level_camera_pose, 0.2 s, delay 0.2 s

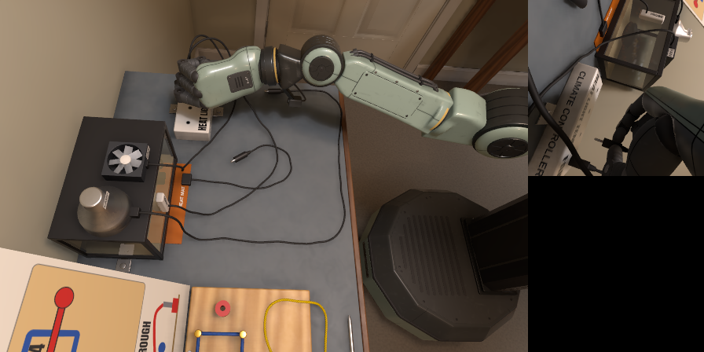R -111 512 452, -72 36 60, -66 -6 -75, 0, tips 24 42 129, 25 67 131, 8 54 76, -14 52 67. Camera 1423, 7 90 42, 100 -8 0
R472628363428536560434494425000t500500500i500500500m500500500r500500500

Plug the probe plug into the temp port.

R472630363428537559435494424001t501505498i500497498m500500501r500499501
